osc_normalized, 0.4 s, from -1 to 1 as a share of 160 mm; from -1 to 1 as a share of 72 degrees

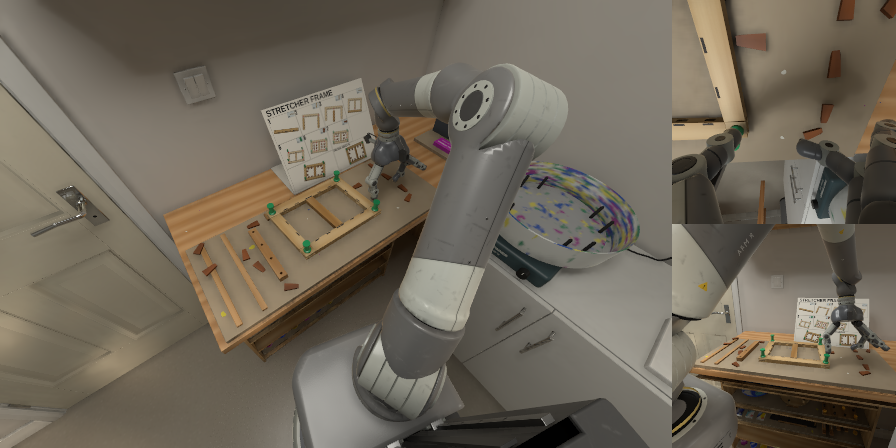R 562 -267 94, -11 -14 -98, 27 -96 11, 71, tips 0 -69 175, 30 119 162, 0 25 160, -30 125 157. Camera 11 130 691, 59 -22 -78, -35 -94 0

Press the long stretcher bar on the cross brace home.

[0.066, -0.144, -0.015, -0.002, 0.027, -0.006, 0.36, 0.000, 0.045, 0.000, 0.000, -0.030, 0.028, 0.000, -0.035, -0.012, 0.000, -0.033, 0.025]
